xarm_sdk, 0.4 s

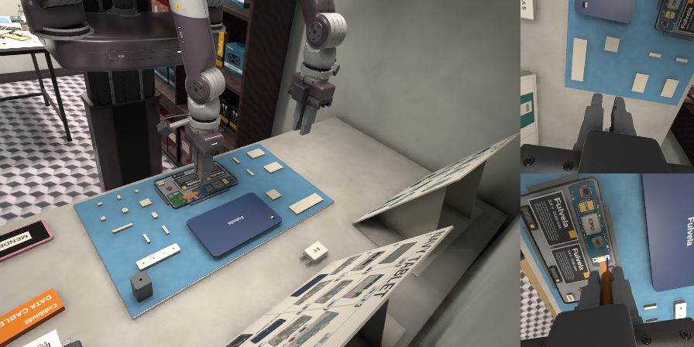R 410 -14 94, 0 0 -100, 100 -5 0, 16. L 514 201 217, 0 0 -100, -100 1 0, 14. Base. Camera 932 -361 578, -55 58 -60, 64 75 14
right.set_servo_cartesian([409.8, -14.0, 94.2, 180.0, -0.1, 87.0])
right.set_gripper_position(146)
left.set_servo_cartesian([514.1, 201.0, 216.5, -179.9, 0.1, -90.6])
left.set_gripper_position(128)
base.move(0.0, 0.0, 0.0)

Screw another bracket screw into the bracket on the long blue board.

right.set_servo_cartesian([409.9, -14.0, 93.3, 179.8, 0.0, 31.9])
right.set_gripper_position(81)
left.set_servo_cartesian([514.4, 200.9, 216.5, -179.9, 0.1, -90.6])
base.move(0.0, -0.1, 0.0)
